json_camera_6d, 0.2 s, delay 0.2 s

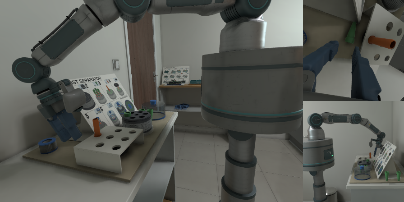R -267 122 532, 40 88 27, 87 -27 -42, 41. Base. Camera 1177, -6 -97 -23
{"arm": {"position": [-0.267, 0.122, 0.532], "rotation": [0.294, -0.399, 0.868, 0.868, -0.269, -0.417], "gripper": 0.041}, "base": [0.000, 0.000, 0.000]}

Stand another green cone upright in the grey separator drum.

{"arm": {"position": [-0.251, 0.154, 0.544], "rotation": [0.302, -0.431, 0.850, 0.870, -0.239, -0.431], "gripper": 0.039}, "base": [0.000, 0.000, 0.000]}
